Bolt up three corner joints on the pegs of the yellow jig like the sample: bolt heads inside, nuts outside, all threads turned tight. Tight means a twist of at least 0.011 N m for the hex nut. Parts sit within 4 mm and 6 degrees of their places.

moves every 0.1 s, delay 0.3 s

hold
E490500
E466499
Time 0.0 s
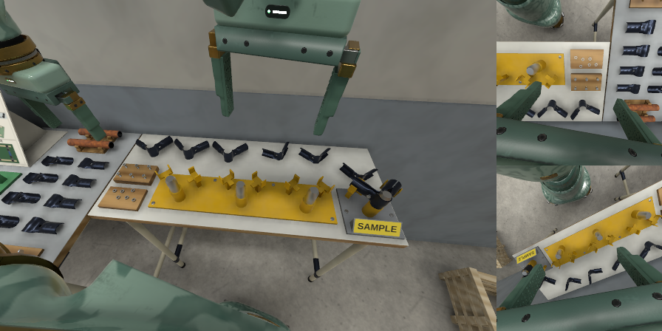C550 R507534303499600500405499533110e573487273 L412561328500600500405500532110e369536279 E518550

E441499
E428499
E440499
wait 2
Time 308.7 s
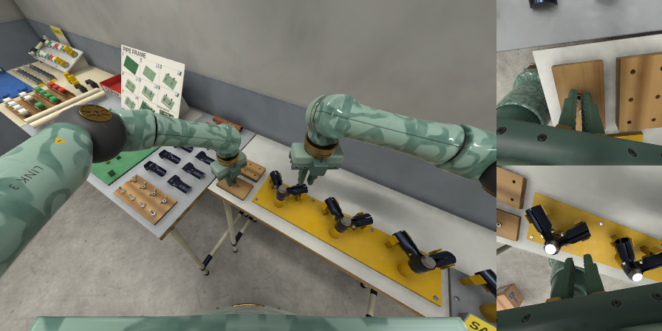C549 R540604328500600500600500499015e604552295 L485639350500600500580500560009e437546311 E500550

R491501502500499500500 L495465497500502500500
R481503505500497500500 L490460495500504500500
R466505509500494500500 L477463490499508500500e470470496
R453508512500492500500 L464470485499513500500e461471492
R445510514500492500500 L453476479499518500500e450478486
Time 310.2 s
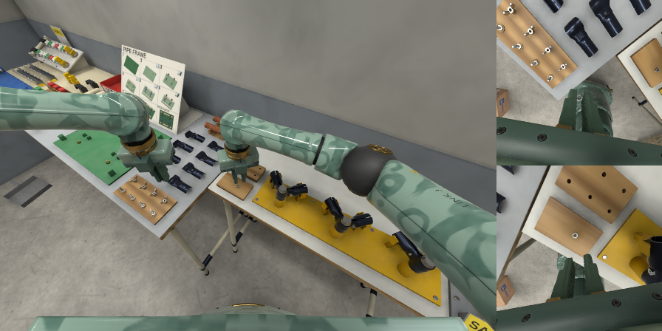C549 R493624343500600499597500523015e554564304 L439605330501600500600499503009e385523289 E500550

R501502500
R500500500500500500500
hold
hold
hold
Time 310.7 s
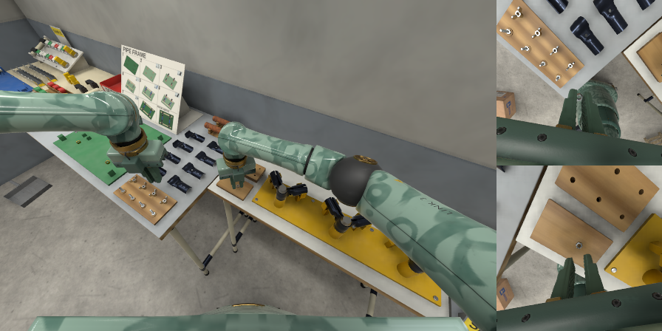C549 R492632344500600500597500522015e550568302 L436604329500600500600500499009e383523286 E500550

R500503504
R500508508
R500511509
R500512508 L500500500
R501511505
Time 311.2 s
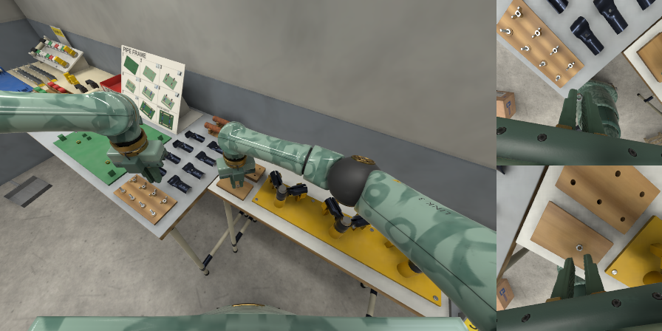C549 R491633346500600500597500522015e549568302 L436604329500600500600500499009e383523286 E500550

R500507501
R500503500
hold
hold
R500499499500500500485
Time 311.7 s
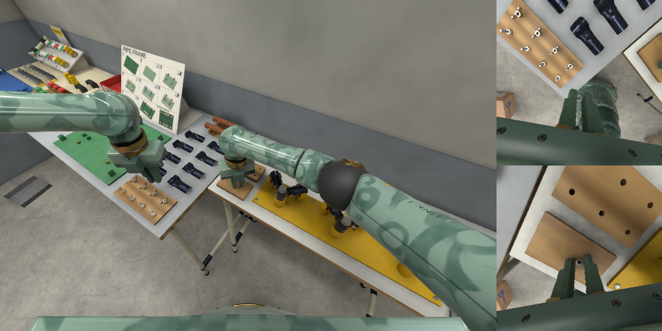C549 R492639348500600500597500522015e544569301 L436604329500600500600500499009e383523286 E500550

hold
hold
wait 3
R500497500
R500492500
R500483500
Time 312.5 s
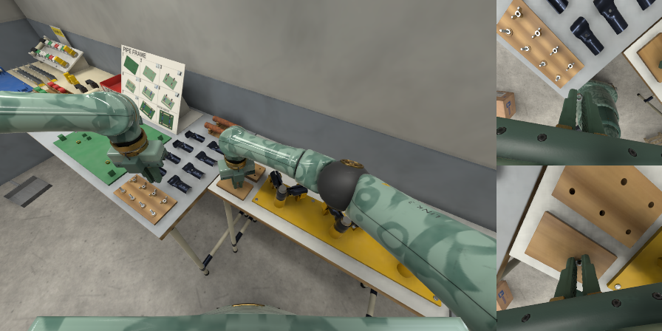C549 R491639348500600500597500522009e544569301 L436604329500600500600500499009e383523286 E500550

R501473500 L503499501
R501462499 L510499504
R501454500 L519500508
R503452501500499500500 L526500512
R507454502500496499500 L529499514e525495521
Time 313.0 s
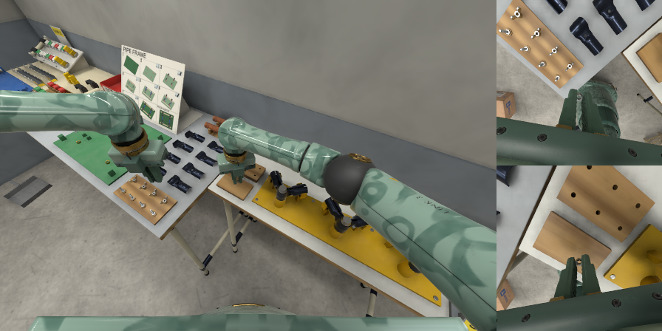C549 R492630348500600500597500522009e547567302 L437604330500600500600500500009e383523287 E500550

R516465506499490499500 L525499512
R526479510499483500500 L518499508
R534494513500478500500 L509500504
R538502515500475500500
R531505512500480500500
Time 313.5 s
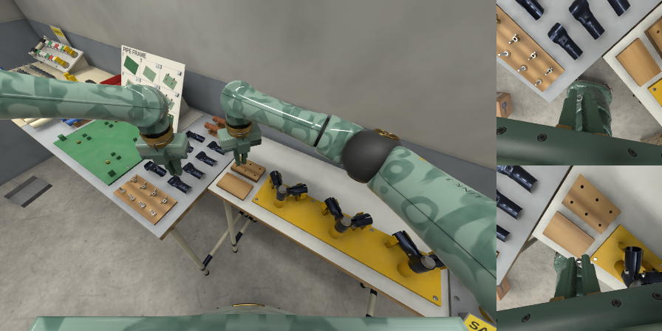C549 R496608350500600500594500533009e553557307 L449605336500600500600500500009e394522296 E500550

R521503507500487500500 L500499499
R510501503500493499500
hold
hold
hold
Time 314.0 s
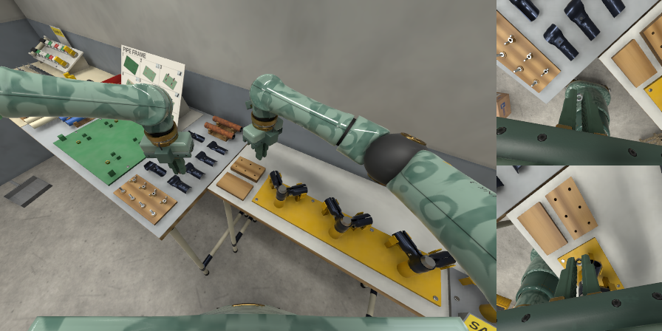C549 R512608356500600500578500563009e564558307 L451605337500600500600500500009e396522297 E500550

hold
B497496494
B493489484
B488482472
B483476461
B479470452
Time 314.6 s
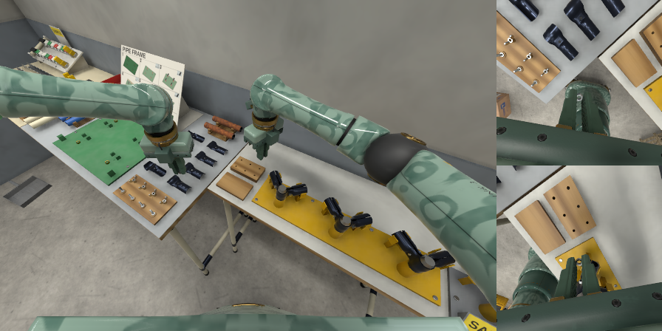C550 R512608356501600500577500564009e565558306 L451605336500600500600500499009e397522297 E500550

B476465445
B473462439
B470459435
B470459434
B470458433
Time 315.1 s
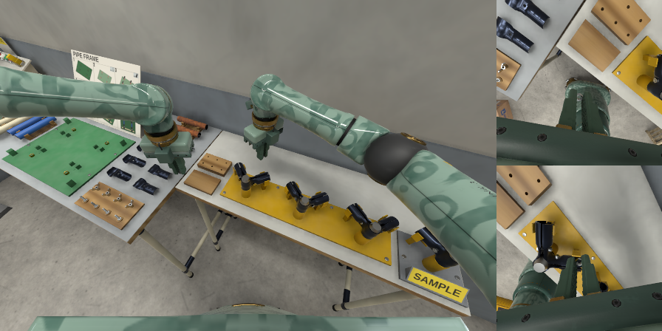C549 R512608356501600500577500564009e565558307 L451605336500600500600500499009e396522297 E500550

B471460436
B474463441
B477468449
B481473456
B485479466
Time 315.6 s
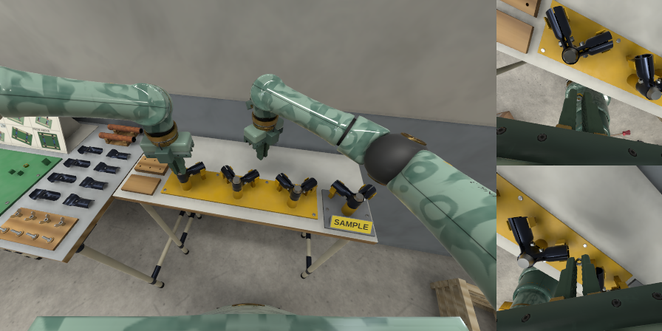C549 R512608356500600500577500564009e564558307 L451605336500600500600500500009e396522297 E500550

B491485478
B496493489
hold
hold
hold
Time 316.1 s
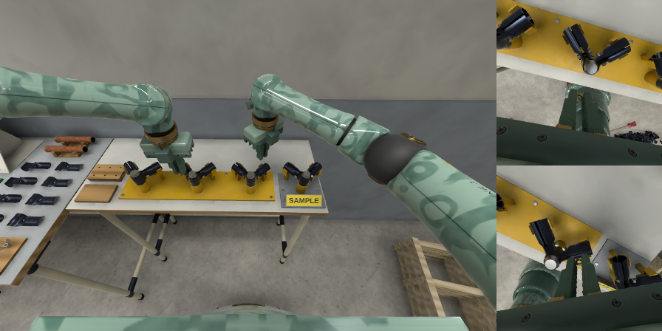C549 R512608356500600500577500564009e564558307 L451604337500600500600500500009e395522298 E500550

hold
hold
hold
hold
R492505501 L502498504507504502500
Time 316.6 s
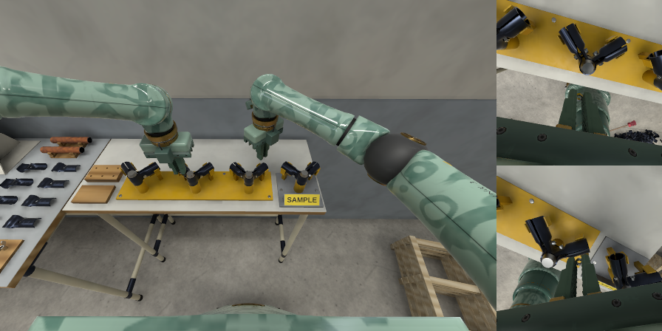C549 R512608356500600500577500564009e564558307 L451604337500600500600500500009e396522297 E500550

R483512502 L505497510516508504500
R477520502 L509496517527510502500
R477525503 L514494521535510498500
R485526501 L519492521539508492500
R494523499 L522491518539506485500
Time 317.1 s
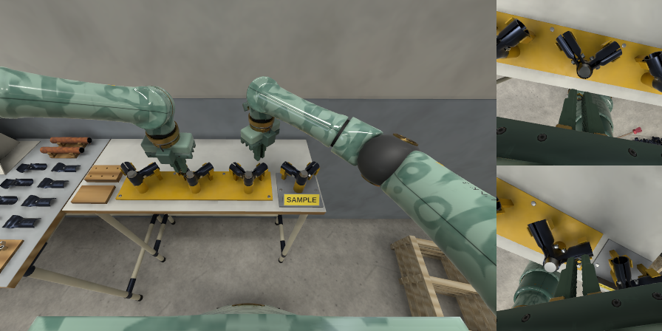C549 R508611357500600499577500564009e560559307 L452604339497599511600503494009e396521297 E500550

R498515497501500501500 L523491514538506482500
R498507496 L522492510537506481500
R498503496 L521493505536507481500
R498501497 L520494500535508482500
L520496495534511482500
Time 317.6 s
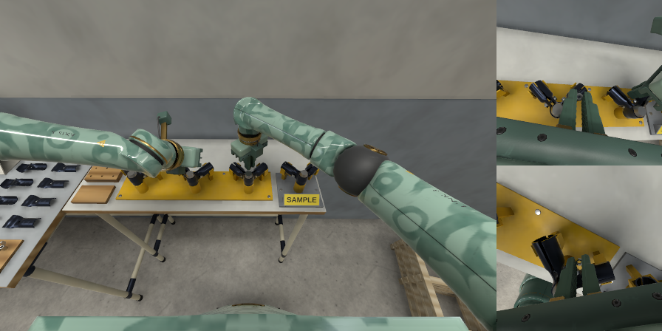C549 R502623357500600500577500564009e551564305 L462601349517569570598495480009e388534292 E500550

R499499499 L520499490531515483500e504539488
L520503484522519483500e505525493
L520507481507521482500e503513496
L518511481490521483500e499500499
L517514481476520486500e496489501
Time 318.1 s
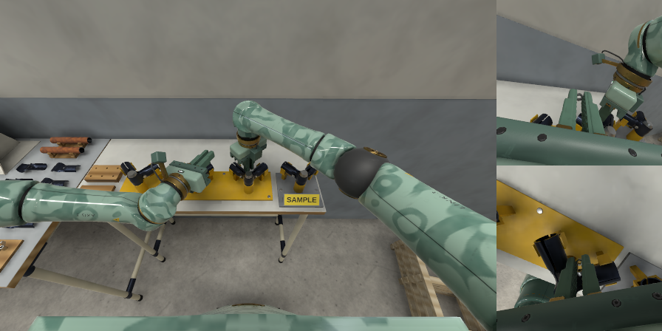C549 R501624356500600500577500564009e552564304 L473598349546506588588482456009e386560285 E500550

L515520484474516490500e499492503
L514530490481509493500e509507505
L513538500491501494500e519524506
L510542507500495496500e527535504
L507536508504493497500
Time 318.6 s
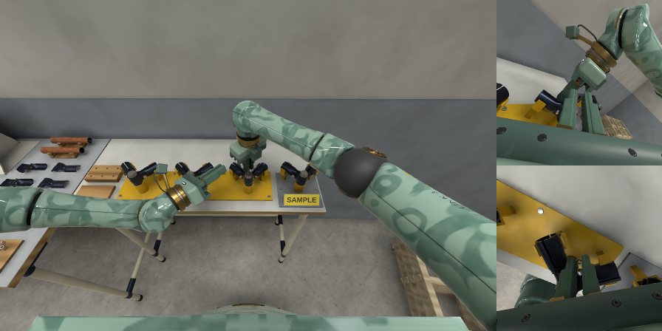C549 R501624356500600500577500564009e551564304 L483605339574503567558448437009e386561284 E500550

L505523506
L503512503
L501504501
hold
hold
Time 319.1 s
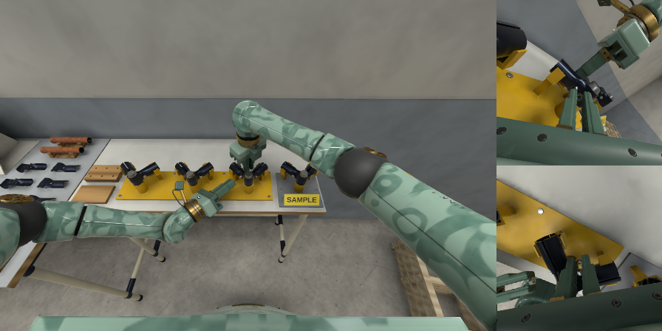C549 R501624356500600500577500564009e551564304 L488623341572499569556441442009e397575286 E500550

hold
R500499499
R499499497
R497500496
R497500496
R496500496
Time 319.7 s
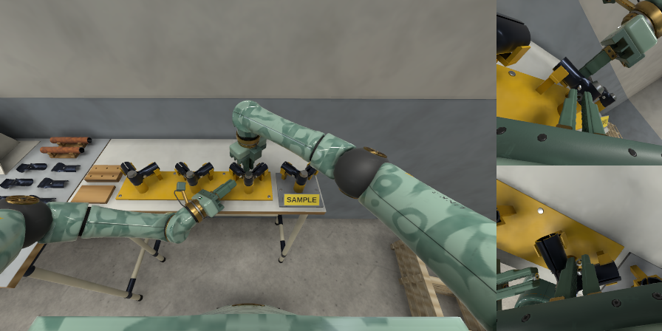C549 R501624356500600500577500564009e551564304 L489624342572500570556441442009e398575286 E500550

hold
hold
L502499502
R496500496 L504499505
L506499506
L506498507
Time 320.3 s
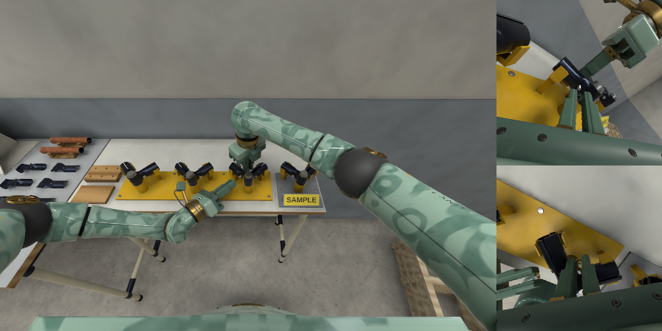C549 R501624356501600501577499563009e551565304 L488624342572500570556441442009e398575286 E500550

L504498505
L502499502
hold
L500499500
hold
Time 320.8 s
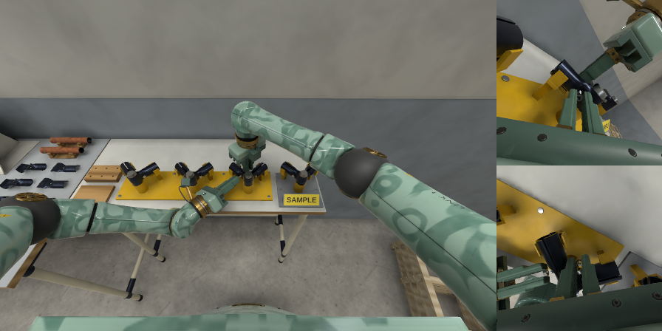C549 R501624355501600501577499563009e551565304 L491624345572500570556441442009e401576287 E500550

L500499499
hold
hold
hold
L499499498
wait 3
L501500500
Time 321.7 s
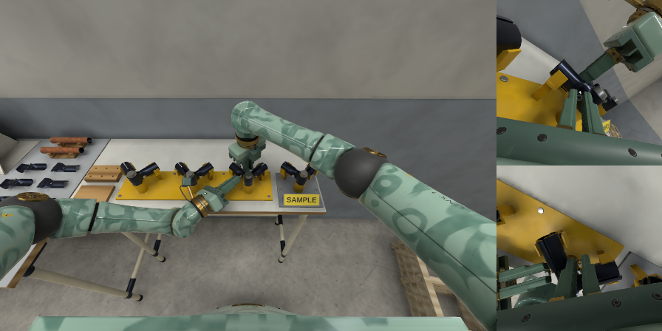C549 R501624355501600501577499563009e551565304 L492624345572500570556441442009e401576287 E500550

L502500501
L502500501
L502499501
hold
L501500500
hold
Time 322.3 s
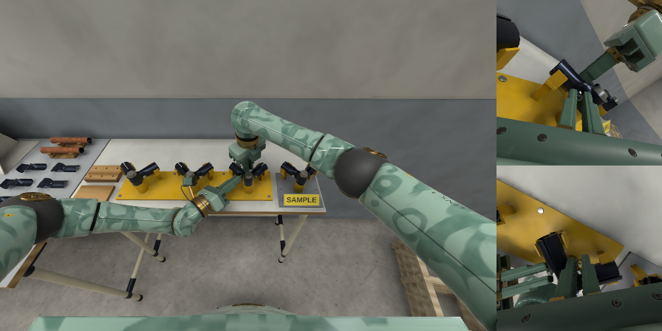C549 R501624356501600501577499563009e551565304 L492624346572500570556441442009e402576288 E500550

hold
hold
L501500500508500509500
L501499499523500524500
L501499499534500534500
L501499499538500537500
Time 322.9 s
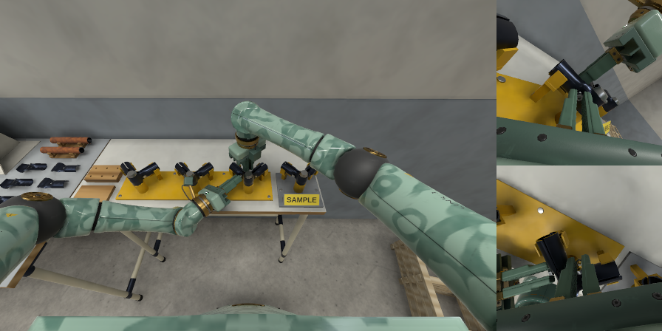C549 R501624356501600501577498563009e551565304 L493624346572500570557443441009e402576288 E500550

L501499499539501538500
L502499499539501538500
L502500499538500538500
L501500498538500538500
L501500498529501530500
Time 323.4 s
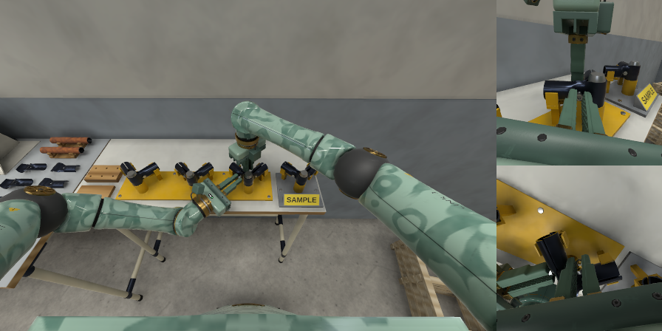C549 R501624355501600501577499563009e551565304 L493624346571500570567529432009e403574290 E500550

L501500498515501515500
hold
hold
L499499498
L499499497
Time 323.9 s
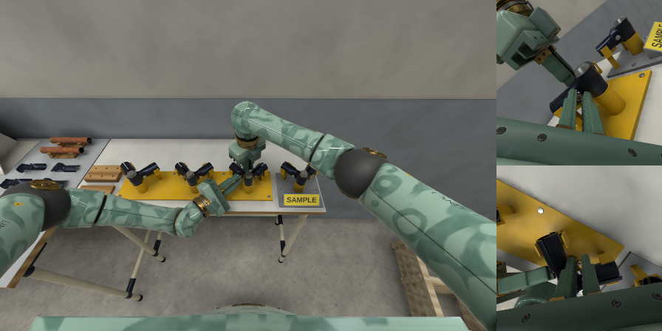C549 R501624355501600501577499563009e551565304 L493624346571500570540583461009e405572292 E500550

L499500496
hold
hold
L499499499500500500500
hold
hold
